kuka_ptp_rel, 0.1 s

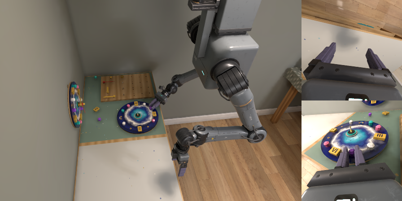R joints -32 0 22 83 -53 13 158, 294 -215 37, 81 50 -31, 53 -85 1, 22. L joints -37 10 6 134 11 -93 -6, 246 348 170, 9 18 -98, -8 98 18, 94. Torso joints 775. Base. Camera 499 887 1233, -12 -69 -71, -99 15 3

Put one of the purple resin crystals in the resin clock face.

R: PTP_REL {A1 0.08, A2 0.04, A3 -0.03, A4 -0.21, A5 0.01, A6 0.09, A7 -0.09}
R: GRIP(0.0)
